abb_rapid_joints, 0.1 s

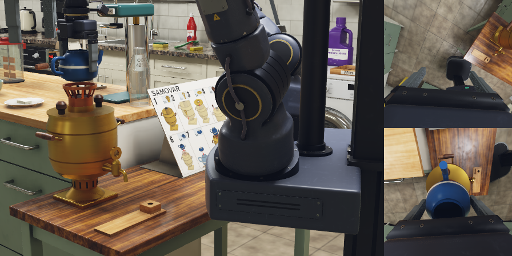R joints 3 46 21 56 -35 86 131, 603 -210 1096, 0 -1 -100, -91 41 0, 106. L joints -9 16 1 78 -20 90 10, 461 244 1214, 0 0 -100, 0 -100 0, 110. Torso joints 577. Base. Camera -104 1183 1289, 26 -94 -23, -96 -27 0
T_ROB_R: MoveAbsJ [3.4,45.8,20.6,56.1,-34.7,85.6,130.6], vmax, fine, tool0;
T_ROB_R: g_MoveTo 105.6;
T_ROB_L: MoveAbsJ [-9.0,15.8,0.7,77.8,-19.9,89.9,10.3], vmax, fine, tool0;
T_ROB_L: g_MoveTo 110.0;
Set_torso [577.2];
Set_base [0.0,0.0,0.0];

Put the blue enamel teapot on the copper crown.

T_ROB_R: MoveAbsJ [3.5,45.9,20.6,56.4,-34.7,85.2,130.7], vmax, fine, tool0;
T_ROB_R: g_MoveTo 95.7;
